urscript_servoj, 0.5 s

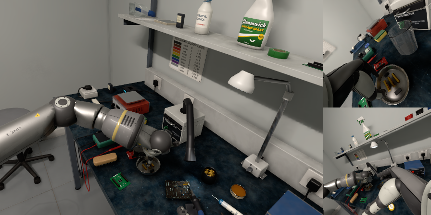R joints 81 65 -3 131 -77 70 -96, 519 -162 356, -4 90 -44, 100 4 -2, 81, tips 13 -10 103, 18 89 104, 3 90 105, -11 90 102, -24 88 86. L joints 131 23 -114 74 -100 101 -46, 753 200 59, 0 0 -100, -5 -100 0, 22, tips 12 -16 104, 13 -63 106, 6 -37 62, -8 -33 55, -18 -33 50. Torso joints 141. Camera 410 -266 646, 56 66 -50, 80 -60 10
servoj([1.4121, 1.1384, -0.0508, 2.2877, -1.3357, 1.2219, -1.6807]) # right
rq_move(0) # right
set_thumb([0.013, -0.010, 0.103]) # right
set_index([0.018, 0.089, 0.104]) # right
set_middle([0.003, 0.090, 0.105]) # right
set_ring([-0.011, 0.090, 0.102]) # right
set_little([-0.024, 0.088, 0.086]) # right
servoj([2.2915, 0.4013, -1.9903, 1.2877, -1.7508, 1.7653, -0.8012]) # left
rq_move(187) # left
set_thumb([0.012, -0.016, 0.104]) # left
set_index([0.013, -0.063, 0.106]) # left
set_middle([0.006, -0.037, 0.062]) # left
set_ring([-0.008, -0.033, 0.055]) # left
set_little([-0.018, -0.033, 0.050]) # left
set_torso([0.141])

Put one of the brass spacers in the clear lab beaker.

servoj([1.4111, 1.1385, -0.0508, 2.2875, -1.3361, 1.2214, -1.6812]) # right
servoj([2.2772, 0.3952, -1.9923, 1.2730, -1.7504, 1.7627, -0.7880]) # left
set_thumb([0.013, -0.016, 0.105]) # left
